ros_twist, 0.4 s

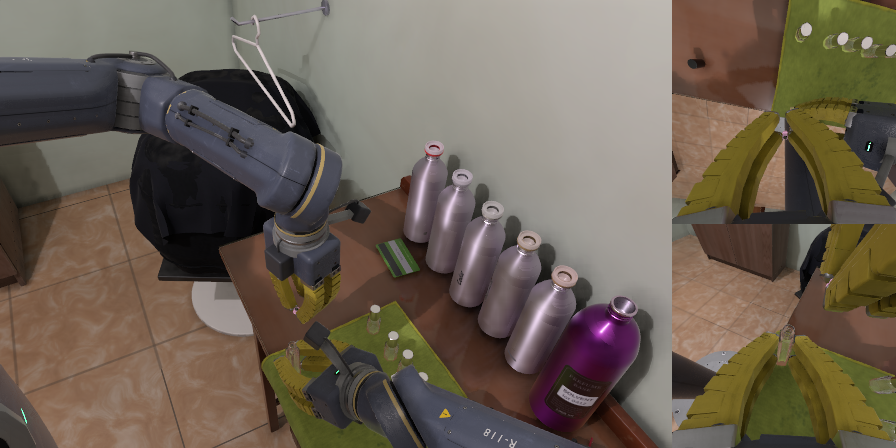R 391 4 47, 0 84 -55, 100 0 0, 13. L 434 22 132, 1 0 -100, -2 -100 0, 6. Camera 127 -319 756, 52 48 -71, 69 -72 2

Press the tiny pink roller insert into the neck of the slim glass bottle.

right_twist: {linear: {x: 0.000, y: 0.000, z: 0.000}, angular: {x: 0.00, y: 0.00, z: 0.00}}
right_gripper: {position: 0.003}
left_twist: {linear: {x: -0.055, y: -0.042, z: -0.040}, angular: {x: 0.00, y: 0.00, z: 0.00}}
left_gripper: {position: 0.006}
